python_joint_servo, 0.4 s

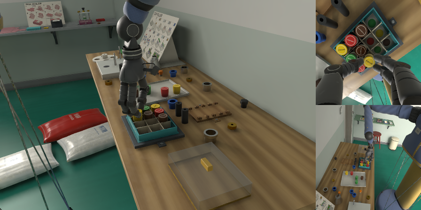R joints 86 51 -125 130 -60 -25 -45, 471 -274 71, 0 0 -100, -88 -47 0, 25, tips 0 -24 176, 15 23 178, -15 24 178. Torso joints 890. Camera 92 -931 460, 52 73 -45, 80 -59 -4
arm.servo_j([1.507, 0.886, -2.183, 2.261, -1.056, -0.441, -0.789])
arm.gripper.move(0.025)
arm.move_thumb(0.000, -0.024, 0.176)
arm.move_index(0.015, 0.023, 0.178)
arm.move_middle(-0.015, 0.024, 0.178)
torso.move(0.890)

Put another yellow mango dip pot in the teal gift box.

arm.servo_j([1.501, 0.885, -2.182, 2.256, -1.052, -0.443, -0.793])
arm.gripper.move(0.010)
arm.move_thumb(0.000, -0.019, 0.175)
arm.move_index(0.015, 0.018, 0.177)
arm.move_middle(-0.015, 0.020, 0.177)
